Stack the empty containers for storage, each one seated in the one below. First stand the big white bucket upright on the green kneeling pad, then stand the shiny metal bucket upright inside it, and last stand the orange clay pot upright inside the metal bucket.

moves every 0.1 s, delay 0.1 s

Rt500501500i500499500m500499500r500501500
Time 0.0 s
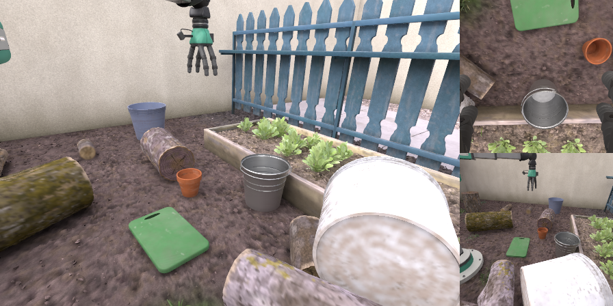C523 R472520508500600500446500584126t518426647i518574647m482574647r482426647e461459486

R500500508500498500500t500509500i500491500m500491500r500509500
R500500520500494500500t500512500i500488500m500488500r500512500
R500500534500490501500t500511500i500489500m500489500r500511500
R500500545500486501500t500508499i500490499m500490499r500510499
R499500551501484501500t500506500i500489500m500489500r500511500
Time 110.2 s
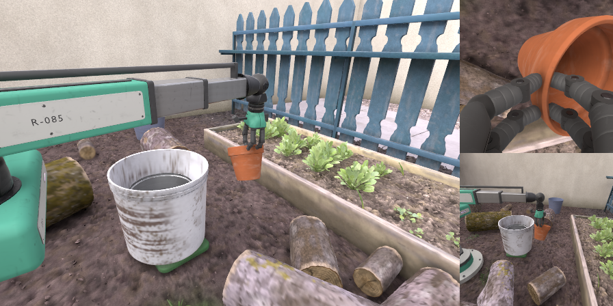C523 R523588483498600507467493594002t519500645i518518648m482516648r482497644e507526461

R500474499e500479500
R500479500e501484499
R500485500
R500491500
hold
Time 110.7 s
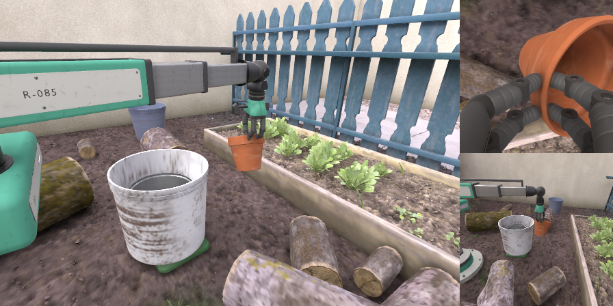C523 R523579483498600506467493594002t519500645i518518647m482516648r482497644e507517461

hold
hold
R500496499
R500490499
R499482499t499517491i500458470m500458468r500524487e500488498
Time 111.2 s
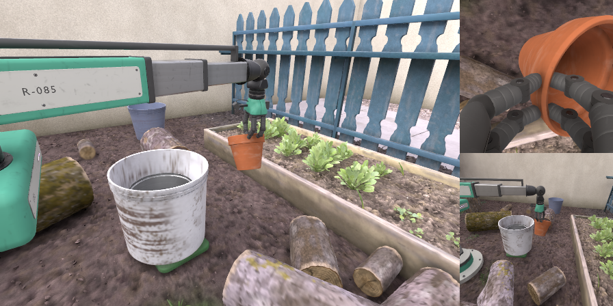C523 R523577483498600506467493594002t519500645i518518648m482516648r482497644e507515461

R499478500e500484498
R500480500e500484499
R500487500
R500494499
hold
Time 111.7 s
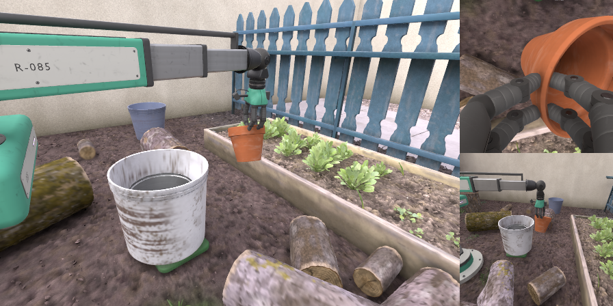C523 R523569483498600506467493594003t519499645i518517647m482516647r482497644e507508461

hold
hold
R487499502505498502500
R473498504507496503500i500458469m500458468r500523488
R459497505509494504500
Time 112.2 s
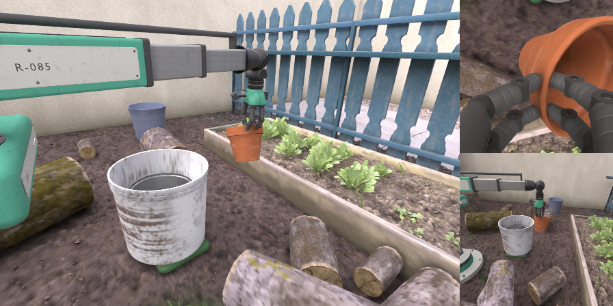C523 R517569484496599510465489593003t519499645i518517647m482515647r482497644e503508459

R452496505511492504500
R447495505511491505500
R448494504511491505500
R448493502511492505500
R447493501510492505500
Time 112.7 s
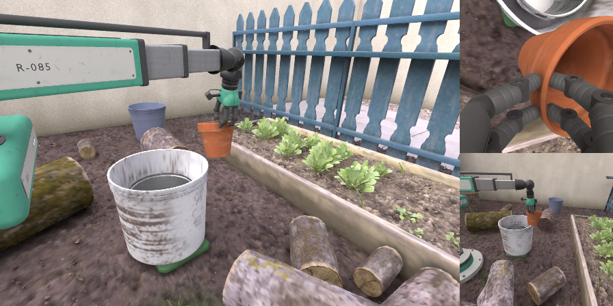C523 R489567486486596524452472583003t519499645i518517647m482515647r482496645e482508452

R447493500509492505500
R448493498508492505500
R448494496507491504500t499517491i500458468m500458467
R448495494506491503500
R448496493504491502500
